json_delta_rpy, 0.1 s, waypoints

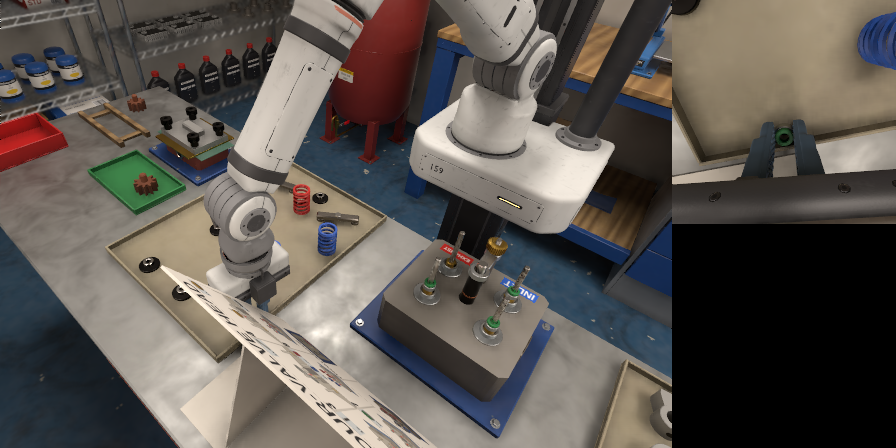R 616 -106 21, 0 1 -100, -99 14 0, 17. Base. Camera 841 207 570, -59 -44 -68, -64 77 6

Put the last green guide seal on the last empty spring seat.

{"arm": {"position": {"x": 0.0, "y": 0.0, "z": 40.0}, "rotation": {"roll": 0.1, "pitch": -0.5, "yaw": 0.0}, "grip": 0.00}, "base": {"forward": 0.2, "left": 0.0, "turn_left": 0.1}}
